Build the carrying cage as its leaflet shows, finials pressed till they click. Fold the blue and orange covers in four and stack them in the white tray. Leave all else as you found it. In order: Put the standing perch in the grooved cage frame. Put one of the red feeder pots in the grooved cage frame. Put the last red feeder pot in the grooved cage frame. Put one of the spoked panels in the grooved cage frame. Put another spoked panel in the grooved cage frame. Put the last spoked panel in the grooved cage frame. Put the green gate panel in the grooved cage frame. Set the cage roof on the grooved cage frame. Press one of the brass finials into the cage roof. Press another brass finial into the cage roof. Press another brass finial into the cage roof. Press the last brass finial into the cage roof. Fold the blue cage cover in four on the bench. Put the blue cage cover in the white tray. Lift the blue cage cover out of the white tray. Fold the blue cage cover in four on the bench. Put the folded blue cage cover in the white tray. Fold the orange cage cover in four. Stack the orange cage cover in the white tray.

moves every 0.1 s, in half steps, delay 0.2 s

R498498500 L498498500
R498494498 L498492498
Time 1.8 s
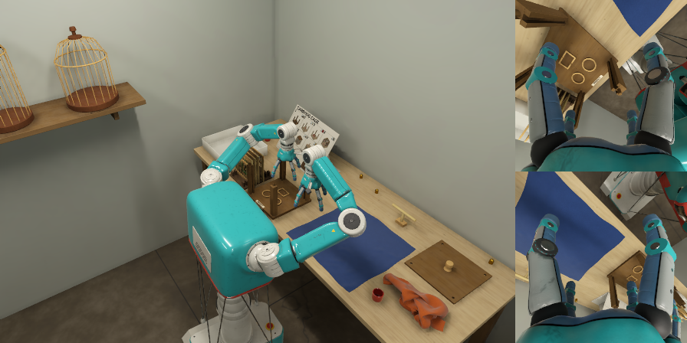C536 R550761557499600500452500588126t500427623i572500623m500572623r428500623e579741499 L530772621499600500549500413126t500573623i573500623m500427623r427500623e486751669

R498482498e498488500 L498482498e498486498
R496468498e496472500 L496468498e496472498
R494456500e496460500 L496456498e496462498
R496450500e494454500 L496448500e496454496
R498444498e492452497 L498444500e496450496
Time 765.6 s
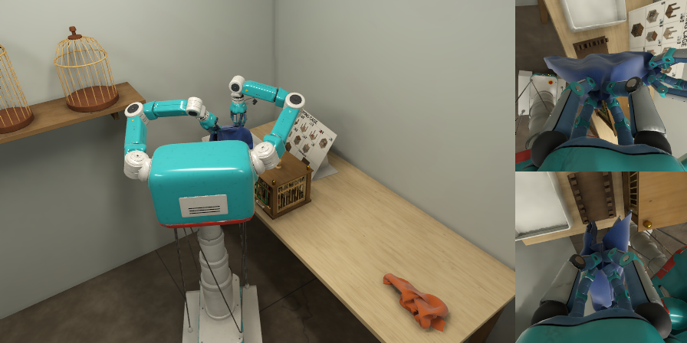C536 R473745688500600500458500409002t500494624i510500623m500509621r489500623e540708664 L447744673538582543529445579004t500509618i509500624m500492625r490500623e356715662

hold
R500500498 L500500498
R500510498e500518504 L500510498e502520502
R500526498e500540506 L500526498e504542506
R500542500e499554508 L500542500e504556506
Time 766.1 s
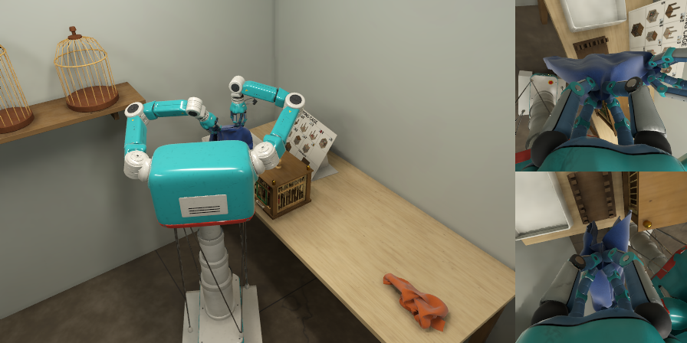C536 R473746688500600500458500409002t500494624i510500623m500509621r489500623e540710664 L447745673538582543529445579004t500509618i509500624m500492625r490500623e356716662

R502550500e501558508 L500550500e502560506
R500544498e500552506 L498544498e502554506
R500540496e500550506 L498540496e502550504
R500534498e498546506 L500534496e504546504
R500522498e498538504 L502522498e506536504
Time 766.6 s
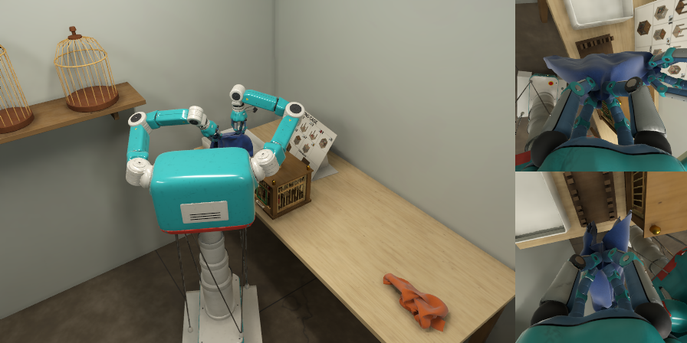C536 R473759688500600500458500409002t500494624i510500623m500509621r489500623e540724666 L446758673538582543529445579004t500509618i509500624m500492625r490500623e357731664

Re498518502 L500504498e504518502
hold
hold
hold
hold
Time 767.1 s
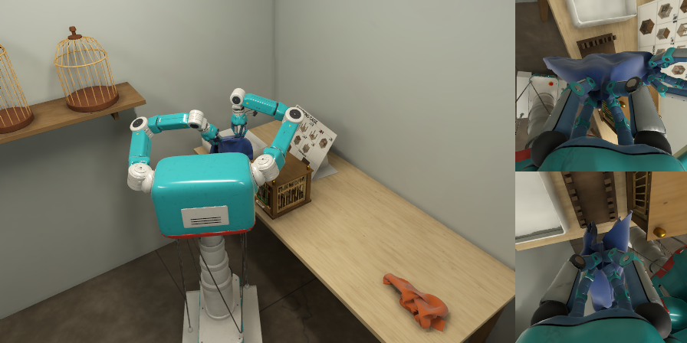C536 R473761688500600500458500409002t500494624i510500623m500509621r489500623e540728667 L447761673538582543529445579004t500509618i509500624m500492625r490500623e357735664

hold
hold
hold
hold
hold
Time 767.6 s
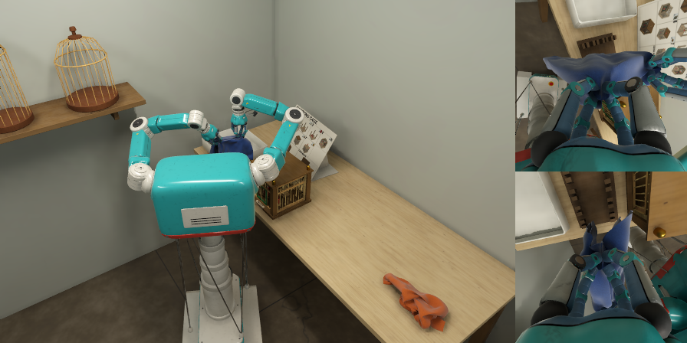C536 R473762688500600500458500409002t500494624i510500623m500509621r489500623e540728667 L447761673538582543529445579004t500509618i509500624m500492625r490500623e357735664

hold
hold
hold
hold
hold
hold
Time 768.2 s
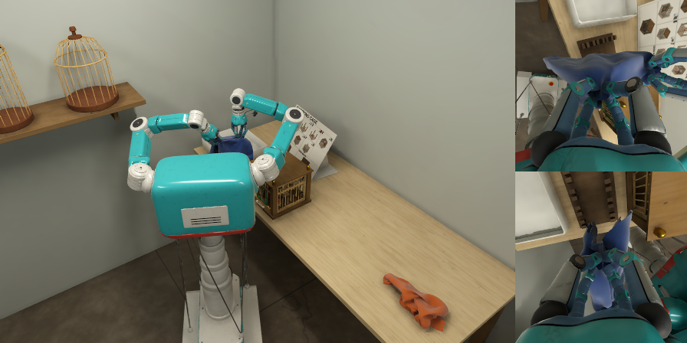C536 R473762688500600500458500409002t500494624i510500623m500509621r489500623e540729667 L447761673538582543529445579004t500509618i509500624m500492625r490500623e357735664

hold
hold
hold
hold
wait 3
R502496498 L502498498
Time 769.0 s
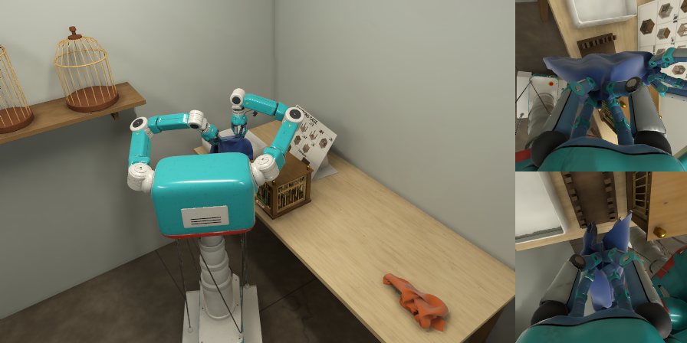C536 R473762688500600500458500409002t500494624i510500623m500509621r489500623e540729667 L447761673538582543529445579004t500509618i509500624m500492625r490500623e357735664

R504498500500500498500e500490496 L504498500
R508498503500500496500e502486494 L508498503498500498500
R510498505500500496500e502486494 L510500503498500496500
R514500505500500494500e504486492 L512500505498500496500
R518502507498498494500e503486492 L516502507496502494500
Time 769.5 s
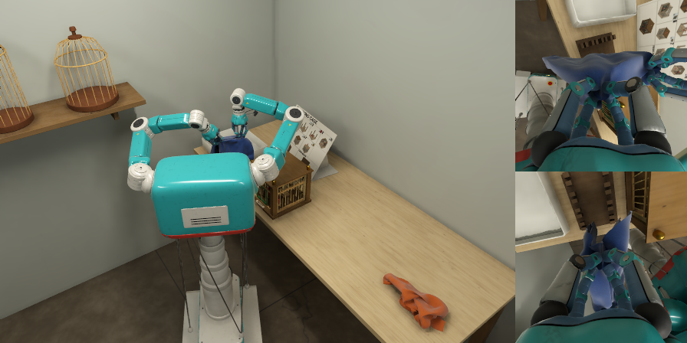C536 R475762689502600500459501409002t500494624i510500623m500509621r489500623e540726666 L448761674539582543528446579004t500509618i509500624m500492625r490500623e358736664

R519500509499498492500e501482492 L521502509497502492500
R523500513499500490500e501478490 L523502511497502492500
R523500513499500490500e501478490 L523502511495502492500
R523502511499498490500e500486494 L523502511495500492500
R521502509501498490500e500492496 L521500509497500492500
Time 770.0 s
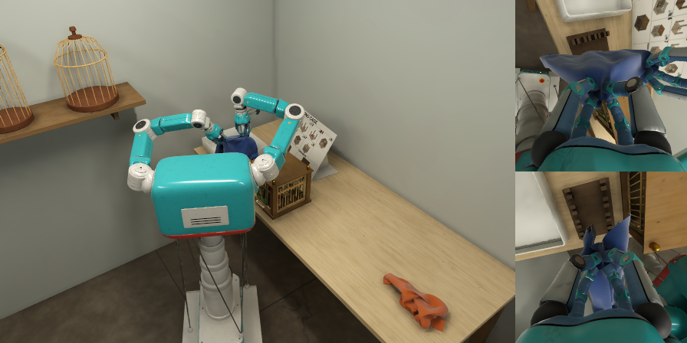C536 R480763692510600499460503409002t500494624i510500623m500509621r489500623e541721663 L454762677545581539526447581004t500509618i509500624m500492625r490500623e360740665

R519502509501498492500e500492496 L520502507496502494500
R516500507500500494500e500488494 L516500507496502494500
R512498505500500496500e500490496 L512498505
R508498503500500496500e498494498 L506498502500500498500
L504498500500500498500
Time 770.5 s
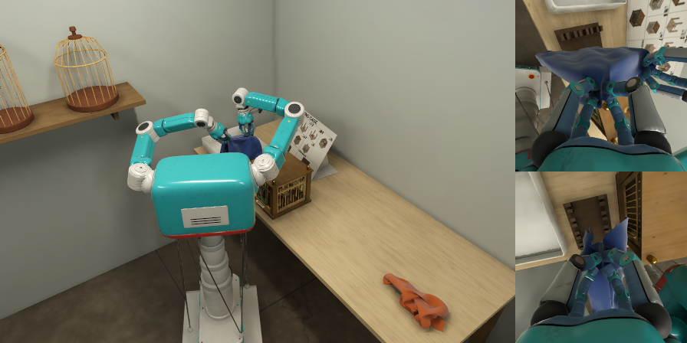C536 R485764695517599499461505408002t500494624i510500623m500509621r489500623e541719662 L459763679550579536523448582004t500509618i509500624m500492625r490500623e363742666

R502498498
hold
R500498498
hold
hold
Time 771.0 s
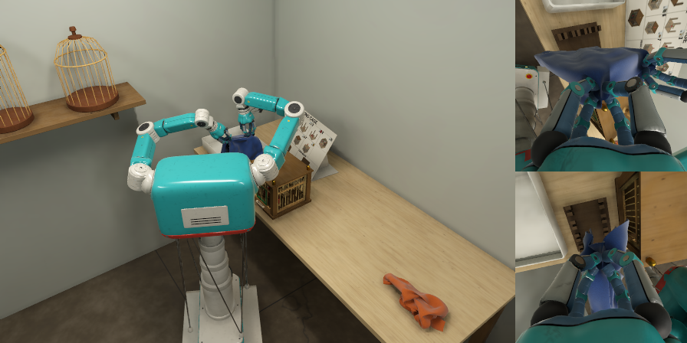C536 R486764695517598499461506408002t500494624i510500623m500509621r489500623e541718662 L459763680550579536523448583004t500509618i509500624m500492625r490500623e363743666

hold
Le504512502
Le516538503
L500498498e528562504
Le532572502
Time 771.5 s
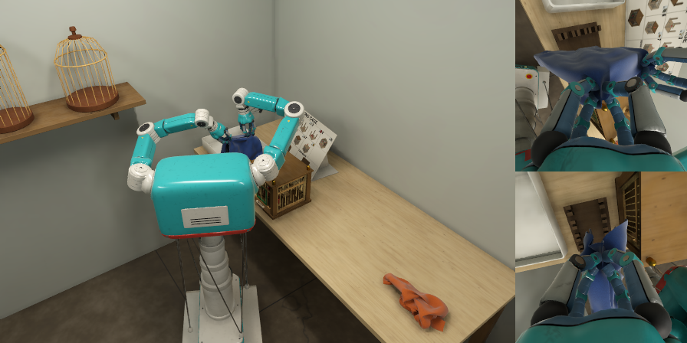C536 R486764695517598498461505408002t500494624i510500623m500509621r489500623e541718662 L459763680550579536523448583004t500509618i509500624m500492625r490500623e364746666

Le536572498
L500496500e534560494
Le520534495
hold
L498498498
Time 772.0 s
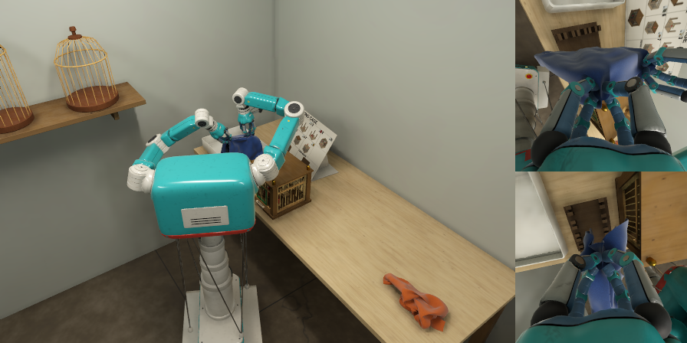C536 R486764695517598499461506408002t500494624i510500623m500509621r489500623e541718662 L459763680550579535523448583004t500509618i509500624m500492625r490500623e372762666

hold
hold
hold
B504500507
B512500519
